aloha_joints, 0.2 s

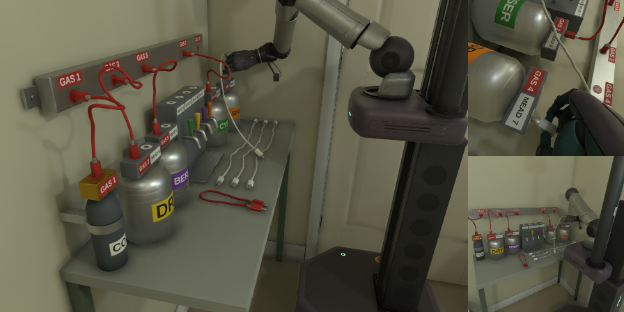R joints 11 59 -49 93 -53 -82 -20, 626 -306 232, 83 -38 -40, 43 90 2, 3, tips 16 34 106, 19 58 108, 6 46 62, -10 44 56, -22 42 51. Torso joints 699. Base. Camera 251 1084 508, 22 -88 -41, -97 -24 0
[0.188, 1.033, -0.847, 1.617, -0.931, -1.439, -0.353, 0.03, 0.016, 0.034, 0.106, 0.019, 0.058, 0.108, 0.006, 0.046, 0.062, -0.010, 0.044, 0.056, -0.022, 0.042, 0.051, 0.699, 0.000, 0.000, 0.000]

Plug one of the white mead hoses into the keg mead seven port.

[0.192, 1.040, -0.846, 1.617, -0.930, -1.439, -0.358, 0.00, 0.021, 0.056, 0.093, 0.023, 0.037, 0.094, 0.006, 0.046, 0.063, -0.010, 0.044, 0.056, -0.022, 0.042, 0.051, 0.698, 0.000, 0.000, -0.001]
